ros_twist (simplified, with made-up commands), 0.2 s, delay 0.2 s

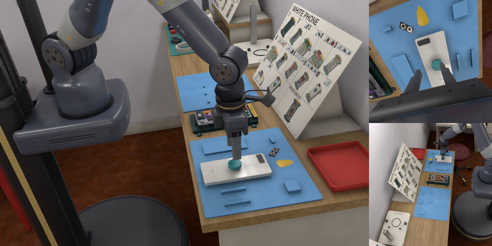R 448 -233 67, 1 0 -100, 1 -100 0, 48. Base. Camera 315 -914 593, 2 85 -53, 99 -10 -12

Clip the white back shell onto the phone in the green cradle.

twist: {linear: {x: -0.004, y: -0.009, z: -0.018}, angular: {x: 0.00, y: 0.00, z: 0.00}}
gripper: {position: 0.048}
cmd_vel: {linear: {x: 0.000, y: 0.000}, angular: {z: 0.00}}
